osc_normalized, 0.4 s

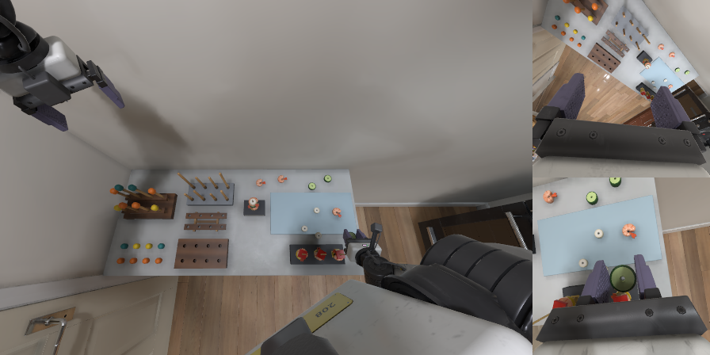R 101 -330 191, 58 -33 -74, -50 -87 0, 37. L 593 134 637, 0 0 -100, 0 -100 0, 94. Base. Head -30 69. Camera 208 -28 925, 31 -18 -93, -50 -86 0

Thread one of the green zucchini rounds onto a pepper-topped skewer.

[-0.219, 0.252, 0.059, 0.000, 0.000, 0.000, 0.26, 0.000, 0.000, 0.000, 0.000, 0.000, 0.000, -1.00, 0.000, 0.000, 0.000, 0.000, 0.000]
